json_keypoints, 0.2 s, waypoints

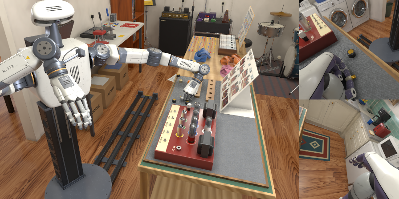R 523 -167 336, 0 0 -100, 100 0 0, 96, tips 15 -12 123, 21 106 124, 4 106 125, -13 107 122, -28 104 102. L 361 622 8, -32 -10 -94, -30 95 0, 1, tips 18 -34 106, 19 -56 107, 7 -44 65, -10 -42 58, -22 -41 53. Base. Camera 1146 -461 788, -61 61 -51, 70 71 2
{"right": {"points": [523.2, -167.1, 456.1, 465.2, -167.0, 336.1, 581.2, -167.0, 336.2], "thumb": [14.9, -12.0, 123.1], "index": [21.1, 105.7, 124.2], "middle": [4.0, 106.3, 125.3], "ring": [-12.5, 106.7, 121.6], "little": [-28.1, 104.4, 102.2]}, "left": {"points": [399.3, 633.8, 120.6, 357.8, 631.8, 7.5, 364.1, 611.6, 7.5], "thumb": [17.9, -34.1, 105.8], "index": [18.6, -56.5, 107.4], "middle": [6.7, -44.1, 65.1], "ring": [-9.9, -42.2, 57.8], "little": [-21.7, -41.1, 52.6]}, "base": [0.0, 0.0, 0.000]}

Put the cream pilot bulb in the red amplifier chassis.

{"right": {"points": [523.6, -166.6, 456.0, 465.6, -166.5, 336.0, 581.6, -166.6, 336.0]}, "left": {"points": [399.4, 633.8, 122.5, 357.9, 631.3, 9.5, 363.9, 612.2, 9.5], "thumb": [17.8, -35.9, 105.0], "index": [19.5, -53.0, 106.3], "middle": [6.7, -44.1, 65.8], "ring": [-10.0, -42.3, 57.9], "little": [-21.3, -41.1, 53.2]}, "base": [-0.1, 0.2, 0.000]}
